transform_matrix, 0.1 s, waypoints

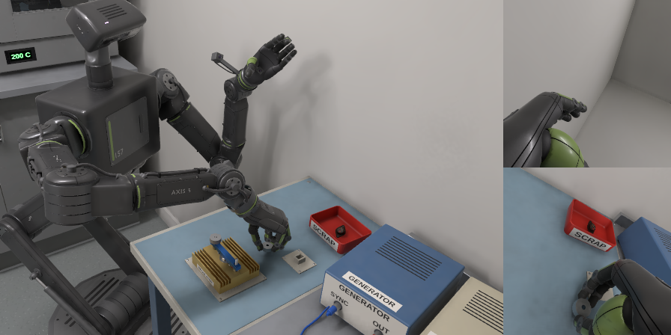R 555 -87 32, 0 0 -100, 79 61 0, 17, tips 15 32 124, 23 65 125, 5 62 124, -9 40 58, -21 40 53. L 418 144 393, 45 -83 33, -49 -53 -69, 96, tips 15 12 123, 21 -106 124, 4 -106 125, -13 -107 122, -28 -104 102. Base. Camera 861 -874 756, -35 78 -52, 90 44 5
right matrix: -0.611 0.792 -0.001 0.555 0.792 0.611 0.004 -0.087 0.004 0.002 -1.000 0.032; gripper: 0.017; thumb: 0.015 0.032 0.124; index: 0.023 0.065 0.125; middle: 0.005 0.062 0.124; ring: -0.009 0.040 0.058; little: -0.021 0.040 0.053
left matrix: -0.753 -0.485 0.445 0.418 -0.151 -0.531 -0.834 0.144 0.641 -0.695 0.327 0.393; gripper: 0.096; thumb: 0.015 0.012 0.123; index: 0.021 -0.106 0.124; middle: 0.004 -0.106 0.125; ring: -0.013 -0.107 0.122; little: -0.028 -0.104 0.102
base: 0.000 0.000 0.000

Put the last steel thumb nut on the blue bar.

right matrix: -0.708 0.706 -0.002 0.550 0.706 0.708 0.004 -0.100 0.004 0.001 -1.000 0.067; gripper: 0.002; thumb: 0.018 0.057 0.114; index: 0.022 0.052 0.121; middle: 0.005 0.052 0.120; ring: -0.010 0.040 0.057; little: -0.021 0.041 0.052
left matrix: -0.753 -0.485 0.445 0.418 -0.151 -0.531 -0.834 0.144 0.640 -0.695 0.326 0.393
